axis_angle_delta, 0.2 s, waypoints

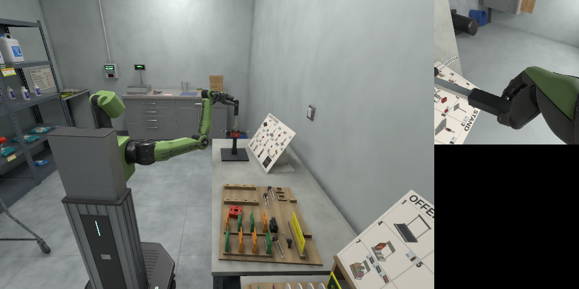R 536 -617 1227, 6 -93 -36, 100 7 -1, 20, tips 15 28 124, 24 63 126, 6 63 125, -10 43 56. Base. Camera -878 -584 1579, 91 6 -42, 7 -100 1

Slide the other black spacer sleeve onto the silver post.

position: -0.1 0.0 -2.2; rotation: 0.15 -0.19 0.97 0.3; gripper: 0.6; thumb: 0.3 2.6 -0.9; index: -0.3 -1.6 -0.6; middle: -0.1 -1.1 -0.5; ring: 0.0 -0.1 0.0
base: 0.0 0.0 0.0
